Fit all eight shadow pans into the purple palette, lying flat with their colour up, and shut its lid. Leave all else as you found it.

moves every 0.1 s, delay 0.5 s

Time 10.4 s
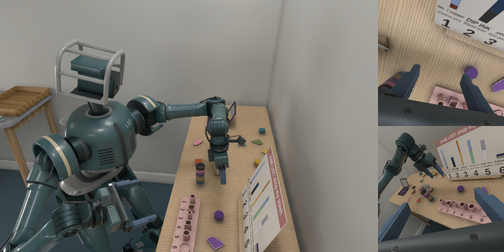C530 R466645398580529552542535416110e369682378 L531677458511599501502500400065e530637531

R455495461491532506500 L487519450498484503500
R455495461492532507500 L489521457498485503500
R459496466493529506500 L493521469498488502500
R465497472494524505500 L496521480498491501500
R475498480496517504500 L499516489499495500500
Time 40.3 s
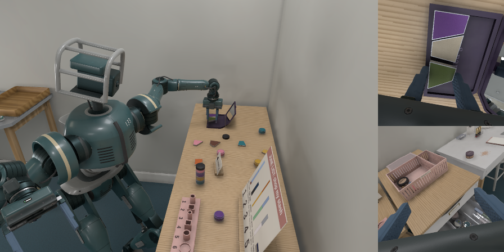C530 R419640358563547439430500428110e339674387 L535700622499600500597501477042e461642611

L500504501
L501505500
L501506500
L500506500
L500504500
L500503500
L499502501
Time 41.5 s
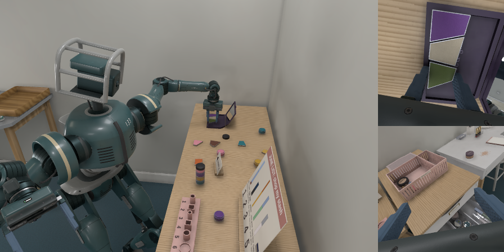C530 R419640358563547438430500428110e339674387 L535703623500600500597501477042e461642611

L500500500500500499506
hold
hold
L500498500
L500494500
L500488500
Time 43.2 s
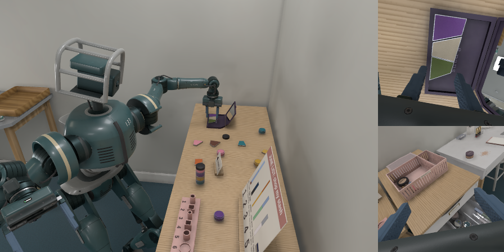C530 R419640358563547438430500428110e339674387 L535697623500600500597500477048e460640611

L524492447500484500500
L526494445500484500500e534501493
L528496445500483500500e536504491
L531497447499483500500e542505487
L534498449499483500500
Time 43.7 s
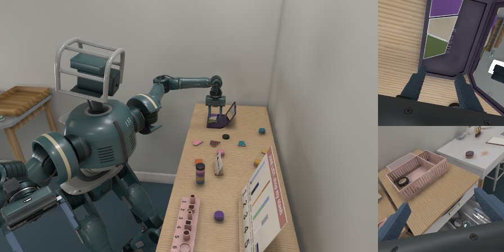C530 R419640358563547438430500428110e340674387 L539692612500600500599500488051e463640611

L537500451500483500500
L540501452500483500500
L543501455500483500500
L545503458499483499500
L546504460500483499500
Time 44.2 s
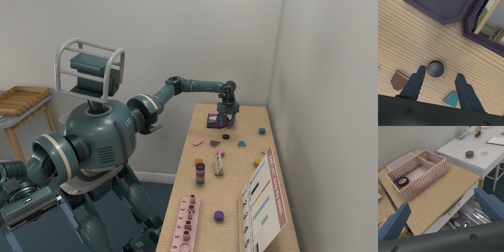C530 R419640358563547438430500428110e339674387 L554690584500600500598500518051e480640607

L547505462500483499500
L544507466500484500500
L539508472500486500500
L532509479500489499500e523499460
L524509485500492499500
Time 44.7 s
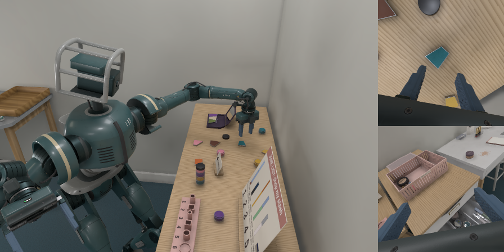C530 R419640358563547438430500428110e339674387 L576691560500600500588500547051e505642592

L515508492500495499500
L508507497500498499500
L503505500
hold
L500500500
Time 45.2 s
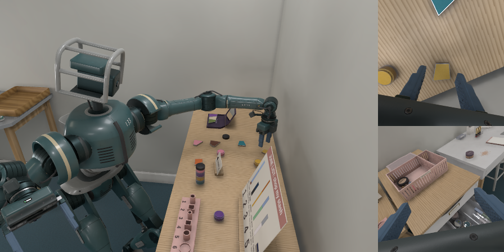C530 R419640358563547439430500428110e339674387 L595695544499600500574500567051e523645567

hold
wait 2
L500508501
L500516502
L499519502
L499515501
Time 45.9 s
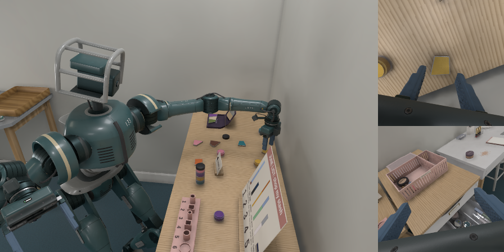C530 R419640358563547438430500428110e340674387 L598697543500600500572500569051e526645561

L500510500
L500506500
L500504500
hold
hold
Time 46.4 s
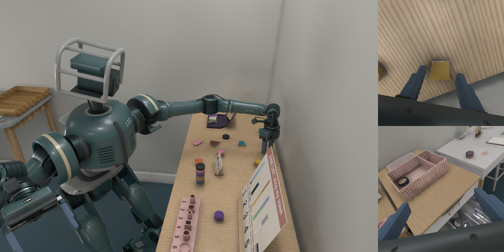C530 R419640358563547439430500428110e340674387 L598703543500600501572500569051e525647561

L500499500500500500482
hold
hold
hold
hold
L500497500
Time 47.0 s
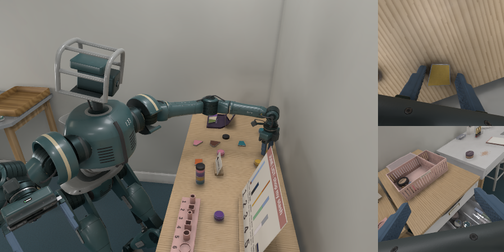C530 R419640358563547438430500428110e340674387 L598706544500600500572500569051e525648562

L500492500
L500485500
L500482500
L500487500
hold
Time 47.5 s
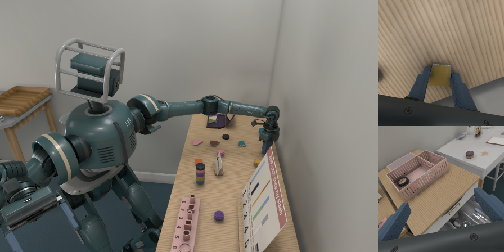C530 R419640358563547438430500428110e340674387 L598705544500600500572500569036e525648562

hold
L500500500
L500498500
L500492501500499500500
L500484502
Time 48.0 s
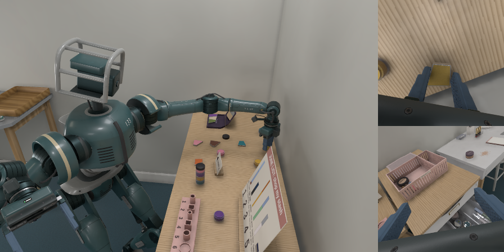C530 R419640358563547438430500428110e340674387 L598699543500600500572500569036e525646562

L498473507500498500500
L497463514500497500500
L494457528500495500500
L492456540500494500500
L489461551500494500500
L487468556500494500500
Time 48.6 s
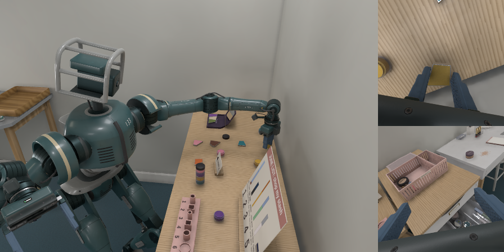C530 R419640358563547438430500428110e340674387 L598696544500600500571500570036e525645562

L484477559500494500500
L481483560500494500500
L478489562501494501500
L475493561501494501500
L471498559500494500500
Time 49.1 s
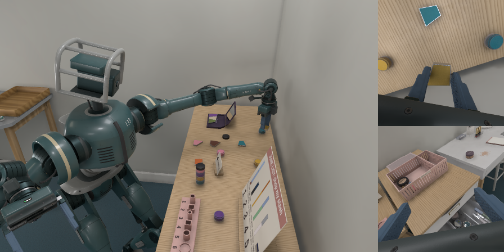C530 R419640358563547438430500428110e339674387 L595675560500600500565500576036e522638568

L468503558500493500500
L465508556501493500500
L464513553501494500500
L462519550500494500500
L461525547500494500500e467517524
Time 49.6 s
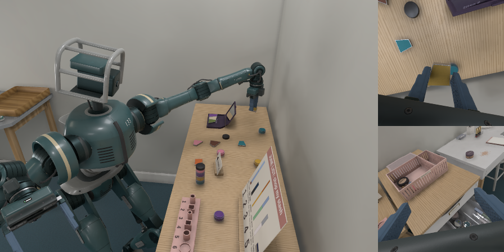C530 R419640358563547439430500428110e339674387 L585666591499600500557500582036e515636580

L462532542500494500500e466519522
L466538537500494500500e469519518
L474541528500494500500e473516513
L482540519500495500500e480515508
L490534510500496500500
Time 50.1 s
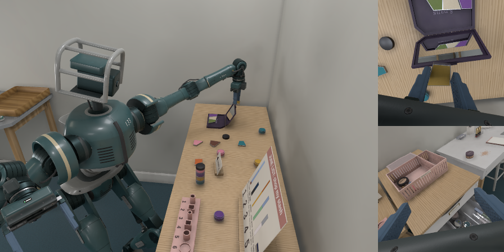C530 R419640358563547439430500428110e340674387 L566671620500600500547500589036e500642595

L495528506
L498519503500499500500
L499511501
L500505500
hold
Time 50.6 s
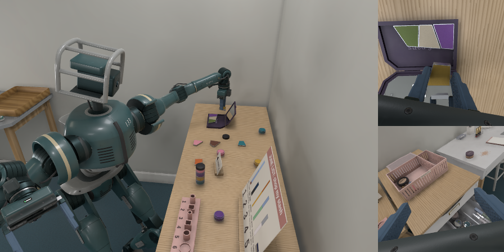C530 R419640359563547439430500428110e339674387 L551691637500600500537500593036e485651604

hold
hold
L500500500
L500502501
L500504501
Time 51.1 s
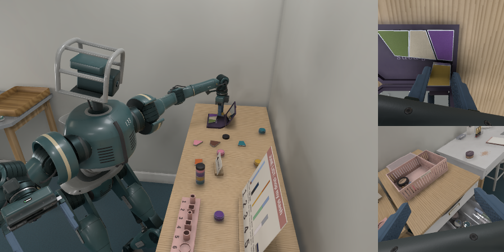C530 R419640358563547439430500428110e340674387 L549700639500600500535500594036e483654605

L500506501
L500506500
L500506500
L500504500
L500503500
L501501501
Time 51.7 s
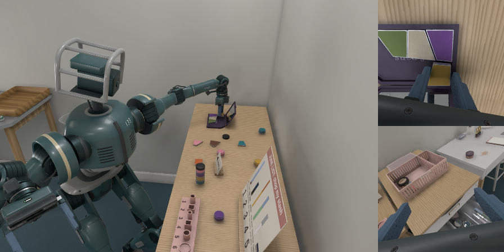C530 R419640358563547439430500428110e340674387 L549701639500600500535500594036e483654604

L501501502
L501500502
hold
hold
hold
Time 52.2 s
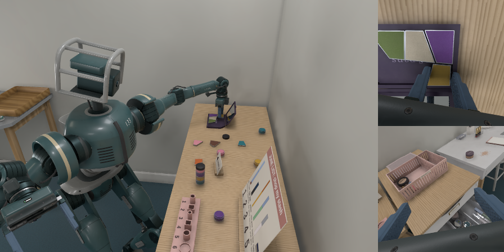C530 R419640358563547438430500428110e340674387 L549704640500600500535500594036e483654604

L500500500501500500507
hold
hold
hold
L499498500
L499494500
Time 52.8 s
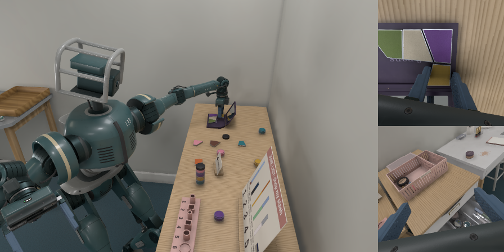C530 R419640358563547438430500428110e340674387 L550704640500600500535500594036e484654604

L500489500
L501483500
L500484500
hold
hold
L500500500
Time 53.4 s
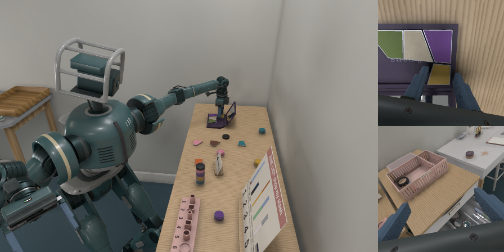C530 R419640358563547438430500428110e340674387 L549703640500600501535499594043e483654604

hold
L500496499500501500503
L500489497500503500500
L499481489500506500504e497502501
L497476478500511500500e492501504
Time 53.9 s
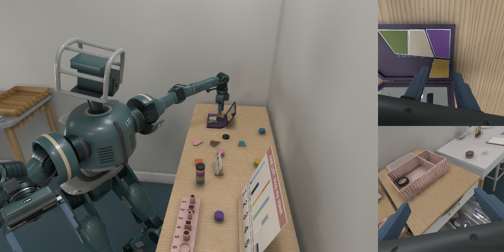C530 R419640358563547438430500428110e340674387 L549697640500600501535499594043e484652605

L496475464500515500500e485496507
L496477450500518500500e480486509
L497482441500520500505e482481508
L499487436499521501500e489476505
Re501501501 L504492435499521501503e498472501
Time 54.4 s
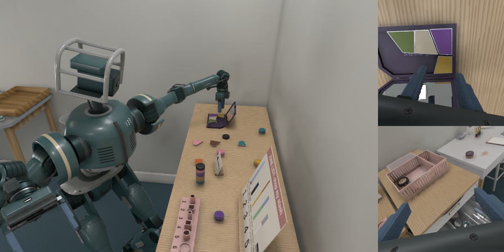C530 R419640358563547438430500428110e340674387 L549691637500600501541499591048e483652605

L509497435499521501500e508478497
L515501436499521500500e521492493
L522504437499521500500e530502489
L527508440499520500500
L529513443499520501500
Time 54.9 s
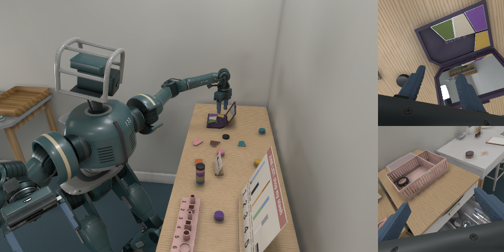C530 R419640358563547438430500428110e340674387 L548682609500600501569499572056e475645608

L529517450499520500500
L526520458499520500500
L521521469500517500500
L514522479500513500500
L508520488500509499500
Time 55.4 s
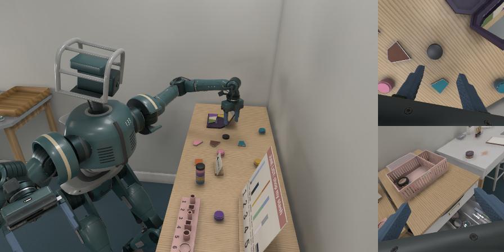C530 R419640358563547438430500428110e340674387 L558683577500600501591500542056e487640604

L503514496500505499500
L501507499
hold
hold
hold
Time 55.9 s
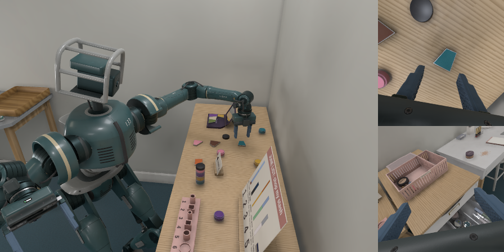C530 R419640358563547439430500428110e340674387 L569694559499600500599501513056e502642594

L500508501499500500500
L500516501
L500519501
L501516501
L501511500
L500507500
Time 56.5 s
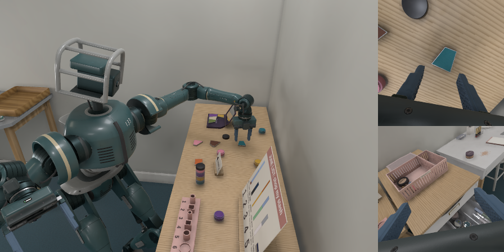C530 R419640358563547439430500428110e340674387 L569697559500600501599500510056e503642593

hold
hold
hold
L500500500500500501481
hold
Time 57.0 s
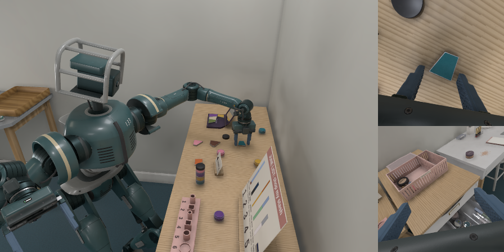C530 R419640358563547439430500428110e340674387 L569705559500600500599500510056e503642593

hold
hold
L500498500
L500494500
L500489500
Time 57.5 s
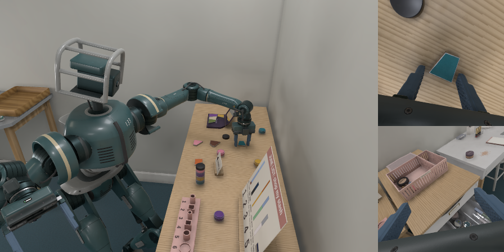C530 R419640358563547438430500428110e340674387 L569706559499600500599501510050e503642593

L500483500
L500484500
L500491500
L500498501
hold
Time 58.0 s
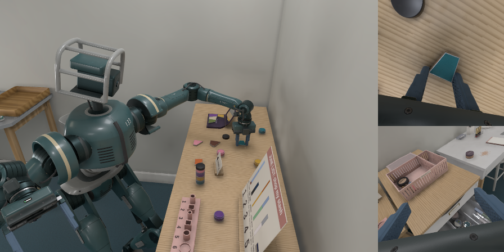C530 R419640358563547438430500428110e340674387 L569705559499600500599501510041e503642593

hold
L498494502500503499500
L494487507500507499500
L485483516500514500500
L477483526500519501500
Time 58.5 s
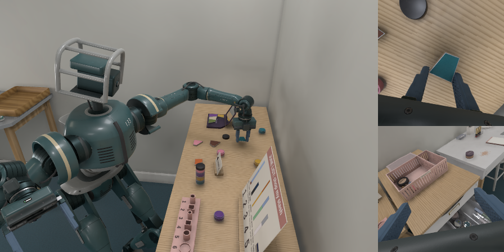C530 R419640358563547438430500428110e340674387 L569699559499600500599501510041e503642593

L471486535500525500500e467497522
L469489540500529500500
L470493543500530500500
L471495545501531501500
L475497547501531501500e467498512
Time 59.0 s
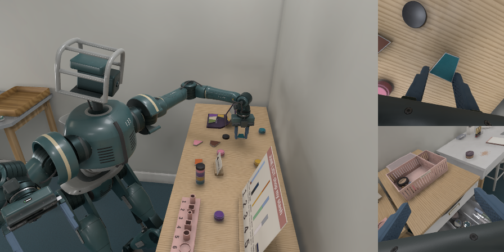C530 R419640358563547438430500428110e340674387 L566695563499600500600501500041e499641596

L480499549500531500500e471500509
L485502552500531500500e474502507
L488504553500531500500
L493506552501531500500
L496509552501531500500
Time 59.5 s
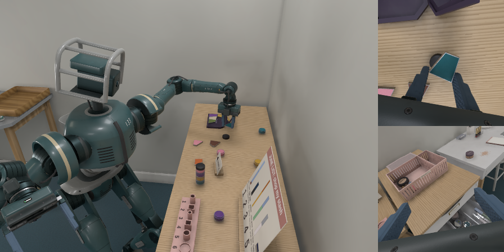C530 R419640358563547438430500428110e340674387 L551689583500600500587500452041e480639606

L499511549501530500500
L501514544500528500500
L502516534500523500500e508507498
L502517524501518499500
L501514513501511499500
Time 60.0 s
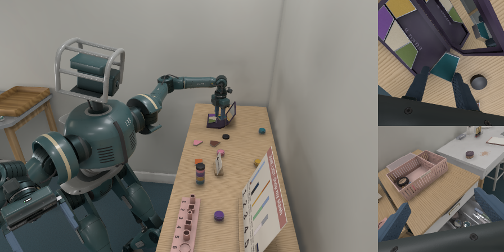C530 R419640358563547439430500428110e340674387 L544690610499600500549500413041e469639610

L501509505500505500500
L501505500
L500502500
hold
hold
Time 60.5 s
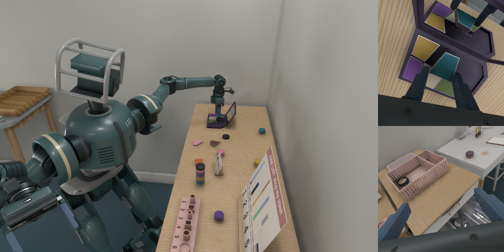C530 R419640359563547439430500428110e340674387 L544698631500600500507500400041e472641609

L500500500
L500501501501500499500
L500502501
L500503500500500500500
L501504500
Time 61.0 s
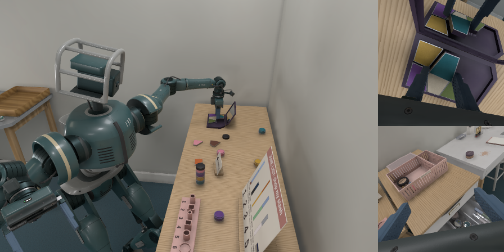C530 R419640358563547438430500428110e340674387 L544701632500600500502500400041e472641609

L501504500
L500503500
L500502500
hold
L500500501
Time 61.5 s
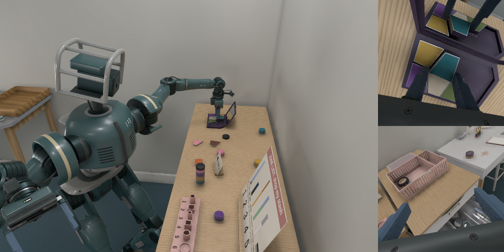C530 R419640358563547438430500428110e340674387 L544701632500600501502501400041e472641609

hold
hold
hold
L500500500500500500510
L500500500500500500506
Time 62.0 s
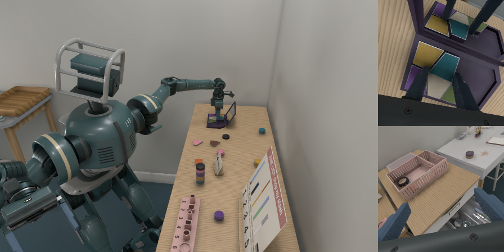C530 R419640358563547438430500428110e340674387 L544703632500600501502501400041e472642609

hold
hold
L500498500
L500494500
L500489500
L499484500
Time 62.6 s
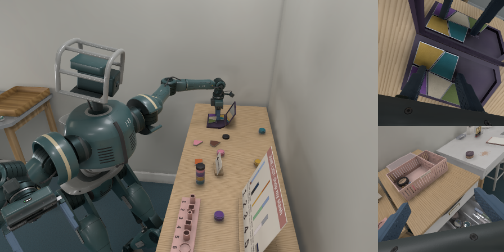C530 R419640358563547438430500428110e340674387 L544703633500600501502501400047e473642609

L499485500
L500491500
hold
hold
hold
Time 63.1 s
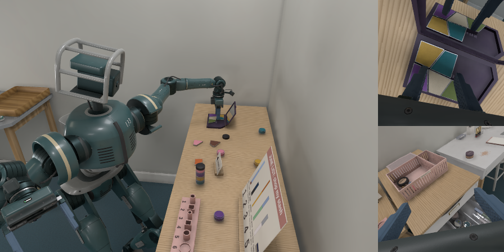C530 R419640358563547438430500428110e340674387 L544699632500600501502501400047e472641609

L498495496500497500504
L495489490500493500507e491500502
L489487478500486500500e483500504
L484488467500480500503
L480491459500475500500
L477493454500473500504
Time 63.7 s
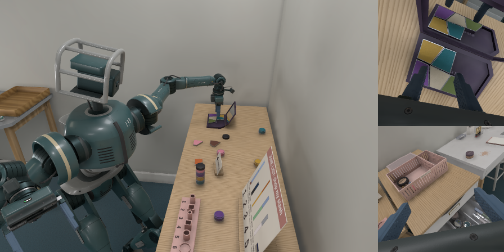C530 R419640358563547438430500428110e340674387 L544696632500600501502501400047e472640609

L476496451499471500500e475500502
L476498451499471500503e478501501
L476499452499471501500e484498500
L476501452499471501500e486498500
L476503451499471500500e488500500
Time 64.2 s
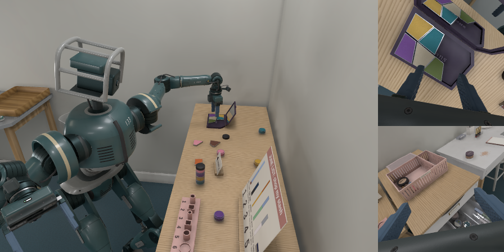C530 R419640358563547438430500428110e340675388 L538691620500600501530501404057e463638611

L477505451499471500500
L478507454499471500500
L480509458499473501500
L484512466499477500500e502500500
L488513475499482500500e503502500
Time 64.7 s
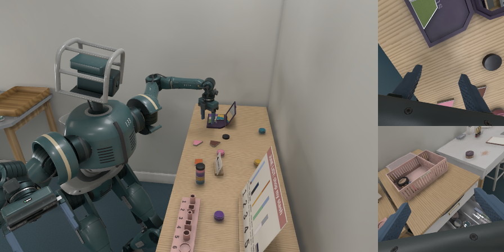C530 R419640358563547439430500428110e340674387 L525689595500600501573501432064e452638611

L493511485499489500500e503503500
L497507493
L499505498499499500500
hold
L500500500
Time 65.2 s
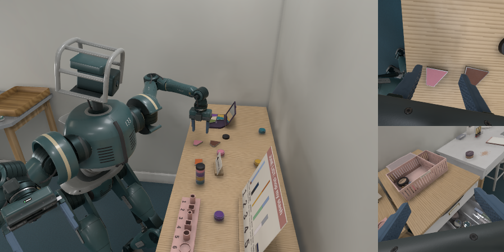C530 R419640358563547438430500428110e340674387 L514693572500600501596500474064e450636611

hold
L500501500
L500508501500499501500
L500515501
L501518501
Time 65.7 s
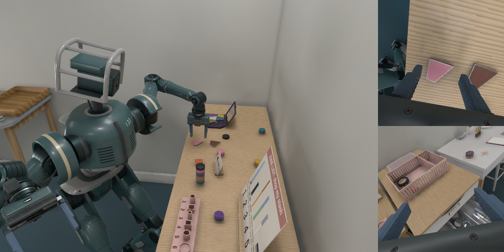C530 R419640358563547438430500428110e340674387 L512697568500600500599500483064e451637611

L500516501
L500511501500499500500
L500506500
L500503500
hold
hold
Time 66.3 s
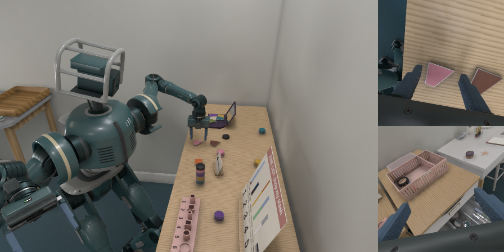C530 R419640358563547439430500428110e340674387 L513702569499600500599501484064e452637611

L500500500500500500482
hold
hold
hold
L500499500
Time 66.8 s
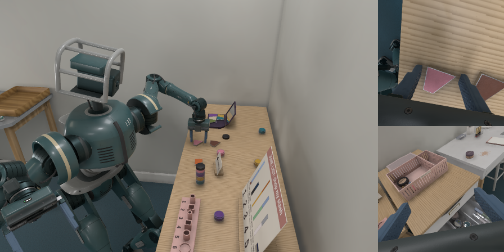C530 R419640358563547439430500428110e340674387 L512705569499600500599501485064e452637611

L500496500
L500492500500500500496
L500486500e498502500
L500482500e497503500
L500487500
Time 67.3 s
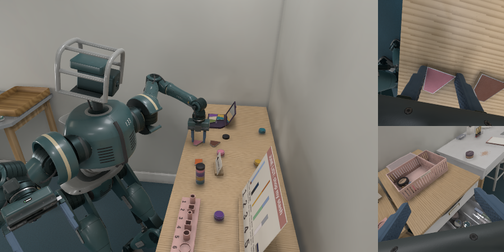C530 R419640358563547438430500428110e340674387 L512705569499600500599501485049e452637611

hold
hold
L500500500
hold
hold
